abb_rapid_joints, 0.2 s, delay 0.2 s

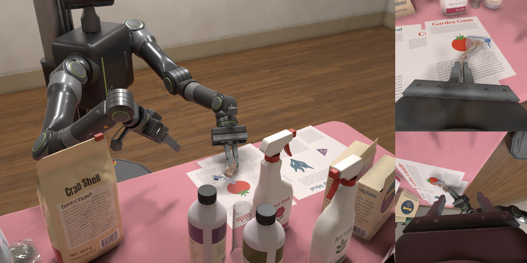R joints 42 68 86 100 -102 -47, 541 -421 899, 30 54 -79, -91 40 -8, 77. L joints 76 -21 28 32 -50 144, 699 -273 762, 39 -72 -57, -88 -47 0, 9. Torso joints 450. Camera 995 -1343 1562, -31 79 -52, 94 35 -1
T_ROB_R: MoveAbsJ [41.9,68.4,86.3,100.0,-101.7,-46.8], vmax, fine, tool0;
T_ROB_R: g_MoveTo 77.0;
T_ROB_L: MoveAbsJ [75.9,-21.5,28.0,32.4,-49.7,144.2], vmax, fine, tool0;
T_ROB_L: g_MoveTo 8.7;
Set_torso [449.5];

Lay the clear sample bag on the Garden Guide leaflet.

T_ROB_L: MoveAbsJ [76.1,-21.4,27.5,32.6,-49.6,144.0], vmax, fine, tool0;
T_ROB_L: g_MoveTo 48.7;
